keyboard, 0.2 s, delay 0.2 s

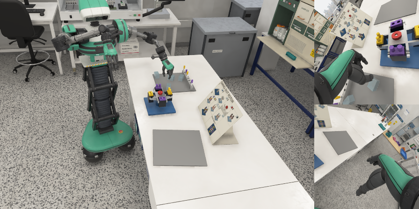R -238 791 1423, 0 100 0, 46 0 -89, 96, tips 15 -12 123, 21 106 124, 4 106 125, -13 107 122, -28 104 102. L 134 1066 1756, 0 100 1, -72 -1 69, 23, tips 16 -20 125, 15 -74 126, 7 -43 73, -10 -41 63, -22 -40 58. Base. Camera 1245, 3 61 79, 100 -5 0

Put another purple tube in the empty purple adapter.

L> d26 f7 w35 q2 x1 little 0 0 1
